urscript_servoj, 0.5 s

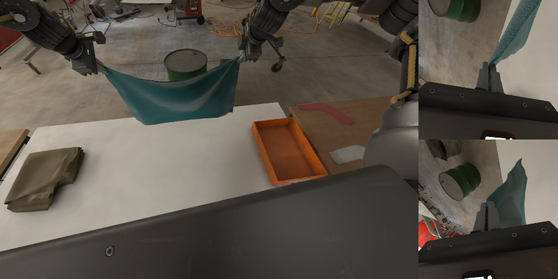R joints 116 36 -109 94 -64 -5 64, 674 -268 461, 53 6 -84, -84 11 -53, 3. L joints 122 30 -126 86 -51 5 -125, 707 277 462, 53 -7 -85, -85 2 -53, 3. Torso joints 916. Base. Head -12 58. Camera 118 -14 777, 52 -11 -85, -21 -98 0
servoj([2.0215, 0.6273, -1.9065, 1.6401, -1.1247, -0.0860, 1.1120]) # right
rq_move(249) # right
servoj([2.1284, 0.5311, -2.1992, 1.5042, -0.8849, 0.0804, -2.1753]) # left
rq_move(249) # left
set_torso([0.916])
set_base([0.000, 0.000, 0.0000])
set_head([-0.2091, 1.0107])

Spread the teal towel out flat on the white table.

servoj([1.9901, 0.5870, -1.9492, 1.5194, -1.0270, -0.1343, 1.0308]) # right
rq_move(255) # right
servoj([2.0615, 0.5156, -2.1976, 1.3684, -0.7876, 0.0676, -2.2473]) # left
rq_move(254) # left
set_base([0.000, 0.000, -0.0001])
set_head([-0.2070, 1.0107])
